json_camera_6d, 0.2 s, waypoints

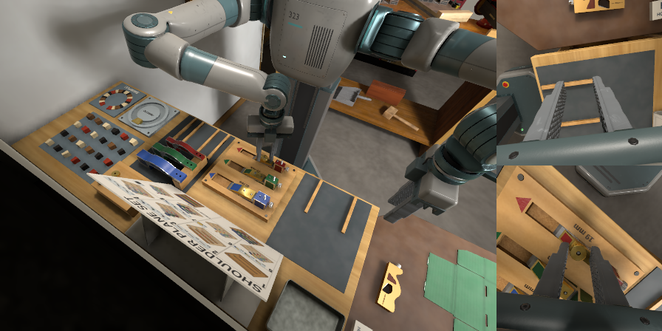R 57 -30 756, -3 58 82, 100 3 2, 31. L 347 104 530, -4 58 81, -53 68 -51, 40. Base. Camera 649, 3 -58 -81
{"right": {"position": [0.057, -0.030, 0.756], "rotation": [0.008, -0.815, 0.579, 0.999, 0.027, 0.023], "gripper": 0.031}, "left": {"position": [0.347, 0.104, 0.530], "rotation": [0.849, 0.448, -0.281, -0.528, 0.681, -0.508], "gripper": 0.040}, "base": [0.000, 0.000, 0.000]}

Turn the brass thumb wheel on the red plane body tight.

{"right": {"position": [0.057, -0.030, 0.756], "rotation": [-0.574, -0.676, 0.462, 0.818, -0.454, 0.352], "gripper": 0.031}, "left": {"position": [0.347, 0.104, 0.530], "rotation": [0.849, 0.447, -0.283, -0.528, 0.681, -0.508], "gripper": 0.040}, "base": [0.000, 0.000, 0.000]}
